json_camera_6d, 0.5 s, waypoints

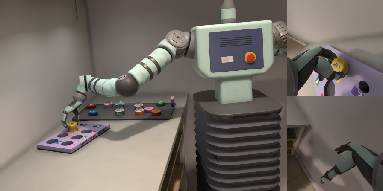R 506 -138 1893, 8 97 25, -7 -24 97, 81, tips 13 -10 103, 18 89 104, 3 90 105. L -332 134 1559, 6 97 25, 69 -22 69, 40, tips 10 -12 104, 20 -65 105, 4 -64 105. Base. Camera 544, -8 -96 -25
{"right": {"position": [0.506, -0.138, 1.893], "rotation": [-0.995, 0.091, -0.046, -0.066, -0.241, 0.968], "gripper": 0.081, "thumb": [0.013, -0.010, 0.103], "index": [0.018, 0.089, 0.104], "middle": [0.003, 0.090, 0.105]}, "left": {"position": [-0.332, 0.134, 1.559], "rotation": [-0.725, -0.126, 0.677, 0.686, -0.224, 0.692], "gripper": 0.040, "thumb": [0.010, -0.012, 0.104], "index": [0.020, -0.065, 0.105], "middle": [0.004, -0.064, 0.105]}, "base": [0.000, 0.000, 0.000]}

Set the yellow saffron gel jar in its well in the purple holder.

{"right": {"position": [0.506, -0.139, 1.892], "rotation": [-0.995, 0.093, -0.045, -0.066, -0.241, 0.968], "gripper": 0.081, "thumb": [0.013, -0.010, 0.103], "index": [0.018, 0.089, 0.104], "middle": [0.003, 0.090, 0.105]}, "left": {"position": [-0.330, 0.145, 1.562], "rotation": [-0.112, -0.242, 0.964, 0.991, -0.103, 0.089], "gripper": 0.026, "thumb": [0.016, -0.052, 0.090], "index": [0.018, -0.044, 0.100], "middle": [0.004, -0.044, 0.098]}, "base": [0.000, 0.000, 0.000]}
